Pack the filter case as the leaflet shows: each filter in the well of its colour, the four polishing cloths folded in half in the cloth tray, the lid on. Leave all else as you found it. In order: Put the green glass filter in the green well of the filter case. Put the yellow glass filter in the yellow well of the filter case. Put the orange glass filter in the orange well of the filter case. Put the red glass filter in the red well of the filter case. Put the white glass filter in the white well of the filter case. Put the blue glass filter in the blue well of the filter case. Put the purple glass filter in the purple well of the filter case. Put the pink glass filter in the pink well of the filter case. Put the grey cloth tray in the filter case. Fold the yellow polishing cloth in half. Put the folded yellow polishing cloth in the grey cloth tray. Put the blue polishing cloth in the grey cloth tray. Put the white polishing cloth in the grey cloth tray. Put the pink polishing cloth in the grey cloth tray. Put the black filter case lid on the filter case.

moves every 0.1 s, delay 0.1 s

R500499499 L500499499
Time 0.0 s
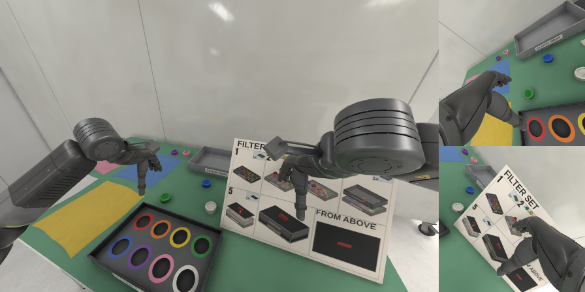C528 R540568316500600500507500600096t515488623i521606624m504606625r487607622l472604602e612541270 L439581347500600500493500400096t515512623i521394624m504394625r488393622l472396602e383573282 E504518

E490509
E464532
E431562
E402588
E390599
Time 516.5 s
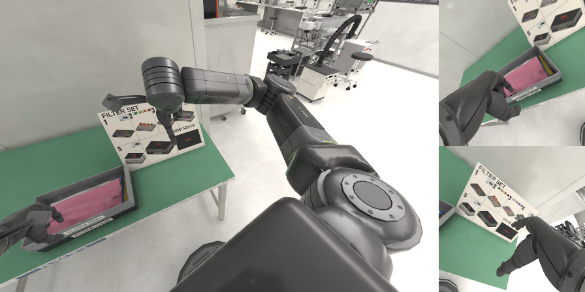C549 R456582342500600501461499592096t515487623i524606624m507606625r490541566l479539559e534556347 L387613275500600500557500418022t515479624i515427625m507456574r490460566l479461560e365559181 E465548

L501499500 B490430517
B490432517
B491435516
B491440515
B491445514
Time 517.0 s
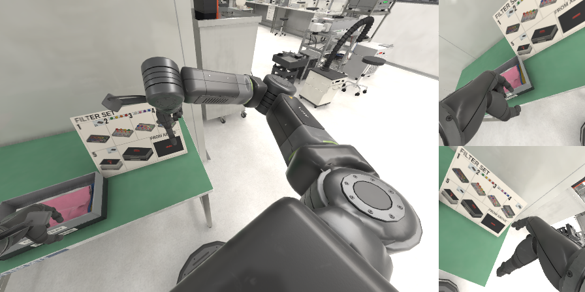C549 R456582341499600501461499592096t515487623i524606624m507606625r490541566l479539559e536556348 L387613275500600500557500418022t515479624i515427625m507456574r490460566l479461560e369559182 E465548

B492450513
B493454511
B494459510
B495465509
B496472507
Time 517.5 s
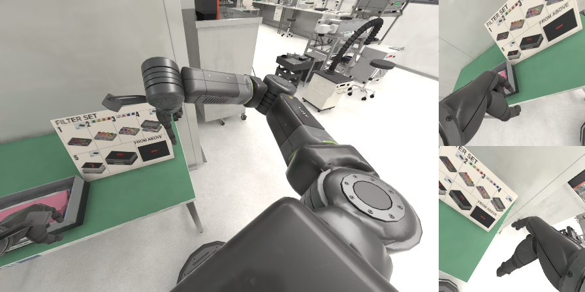C549 R456582341499600501461499592096t515487623i524606624m507606625r490541566l479539559e535556347 L387613275500600500557500418022t515479624i515427625m507456574r490460566l479461560e367559182 E465548

B497480505
B498486503
B499493502
B500496503
B501494507
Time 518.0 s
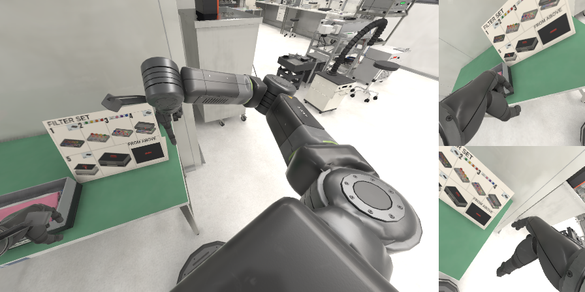C549 R456582341499600500461499592096t515487623i524606624m507607625r490541566l479539559e536556348 L387613275500600500557500418022t515479624i515427625m507456574r490460566l479461560e369559182 E465548

B502488514
B502481522
B503474529
B504467535
B506462541
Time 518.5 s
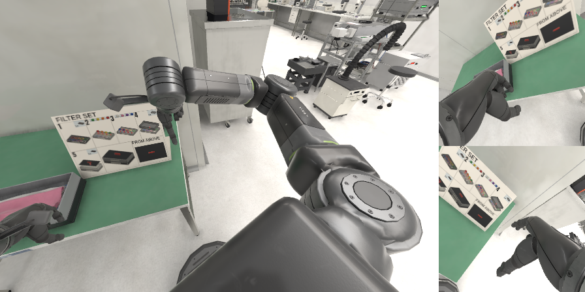C549 R457582342500600501461499592096t515487623i524606624m507606625r490541566l479539559e538556348 L388613276500600500557500418022t515479624i515427625m507456574r490460566l479461560e368559184 E465548

B507457548
B508452554
B508447558
B509444562
B510440567
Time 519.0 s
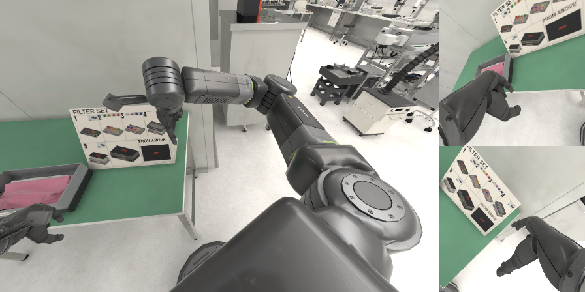C549 R457582342500600501461499592096t515487623i524606624m507606625r490541566l479539559e537556346 L387613275500600500557500418022t515479624i515427625m507456574r490460566l479461560e367559184 E465548

B511436572
B512434574
B513431577
B513430579
B513429579
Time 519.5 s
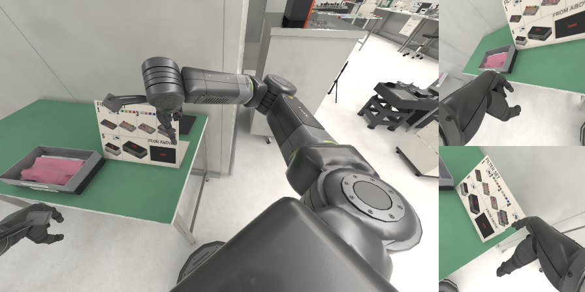C549 R457582342500600501461499592096t515487623i524606624m507607625r490541566l479539559e537556346 L387613275500600500557500418022t515479624i515427625m507456574r490460566l479461560e365559184 E465548

B513428581
B514427582
B514428581
B513430578
B512431577
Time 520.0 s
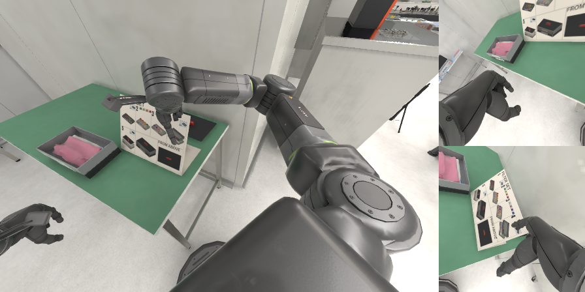C549 R456582341499600501461499592096t515487623i524606624m507607625r490541566l479539559e536556345 L387613275500600500557500418022t515479624i515427625m507456574r490460566l479461560e365559184 E465548

B512433575
B511435572
B511439569
B510443564
B509447559
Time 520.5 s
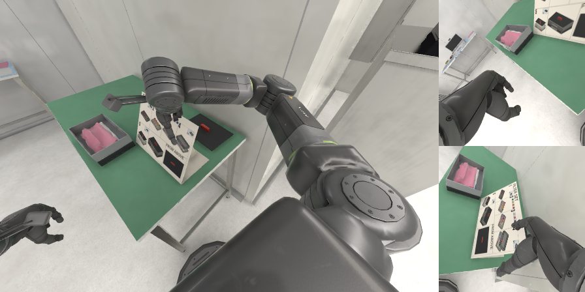C549 R456582341499600501461499592096t515487623i524606624m507607625r490541566l479539559e536556346 L387613275500600500557500418022t515479624i515427625m507456574r490460566l479461560e365559183 E465548

B507452553
B507457548
B506462542
B505466537
B503473530
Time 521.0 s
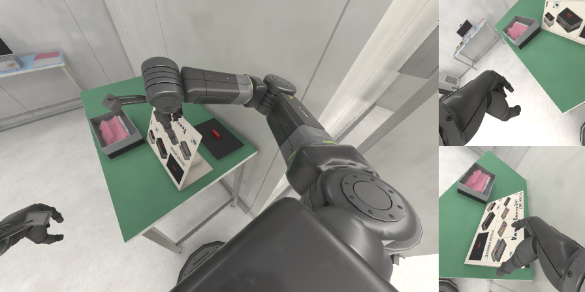C549 R456582341500600501461499592096t515487623i524606624m507607625r490541566l479539559e536556347 L387613275500600500557500418022t515479624i515427625m507456574r490460566l479461560e367559182 E465548

B502479523
B502486516
B501492509
hold
hold
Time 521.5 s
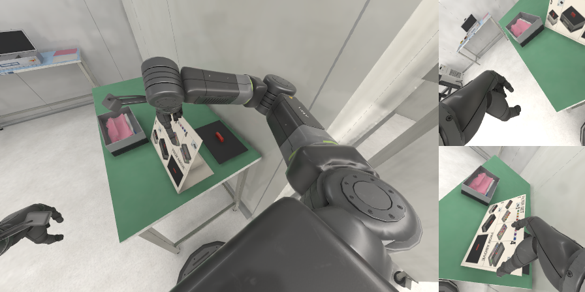C549 R456582341499600500461499592096t515487623i524606624m507607625r490541566l479539559e536556348 L387613275500600500557500418022t515479624i515427625m507456574r490460566l479461560e369559182 E465548

hold
hold
hold
hold
R502499505500501500500t500505501i500495501m500494500
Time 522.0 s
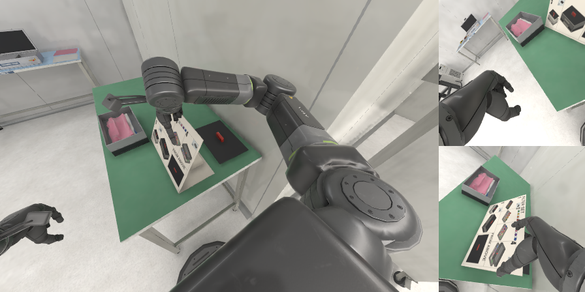C549 R456582341500600501461499592096t515487623i524606624m507607625r490541566l479539559e536556349 L387613275500600500557500418022t515479624i515427625m507456574r490460566l479461560e369559182 E465548

R501499510500503500500t500511501i500490501m500488500e503491500
R501499519500505500500t499513501i500488500m500487500e505487500
R501498527500507500500t499513500i500489500m500487500e505489500
R501498537500509500500t500513500i500488500m500487500
R500497544500511501500t500512500i500488500m500488500
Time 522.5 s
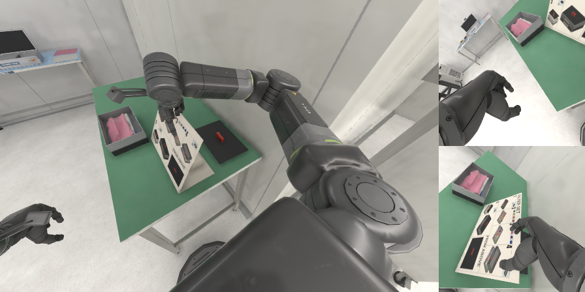C549 R456582350500600500468500595071t515504624i523590625m507589625r490541566l479539559e538553349 L387613275500600500557500418022t515479624i515427625m507456574r490460566l479461560e369559182 E465548

R501499547500512500500t500506500i500497500m500498500
R501498548500513500500t500501500i500499500m500499500
R504498547500513500500t500501500i500499500m500499500
R507498546501514501500t500509500i500493500m500494500r500500499l500500499
R512499543501514500500t500502500i500498500m500498500r500500501l500499500
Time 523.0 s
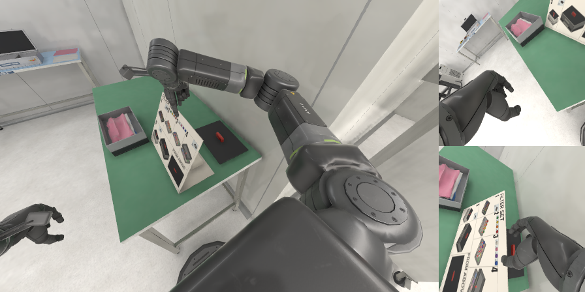C549 R457581374500600499489501599054t515512624i523582625m507582625r490541566l479539559e537553348 L387613275500600500557500418022t515479624i515427625m507456574r490460566l479461560e370559182 E465548

R516499539501515500500t500504500i500498500m500498500r500499500l500499500e499494500
R518499532500516500500t500498500i500501500m500501500r500500501l500500501e499494500
R518499526500516501500t500498500
R519500520501516500500
R521499519501517500500
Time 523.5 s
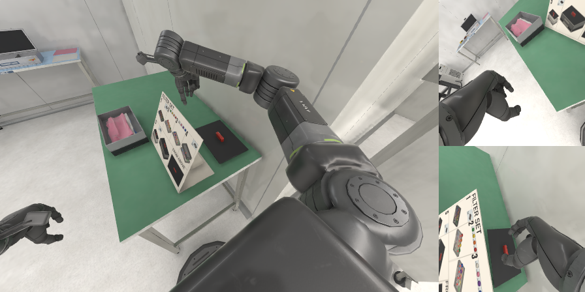C549 R464581391500600499516501599050t515515624i524579625m507580625r490540566l478539560e536550348 L387613275500600500557500418022t515479624i515427625m507456574r490460566l479461560e369559182 E465548

R523500517501517500500m500499500
R524501516500516500500
R526502514500516500500
R526502513500516500500
R526504511500517500500
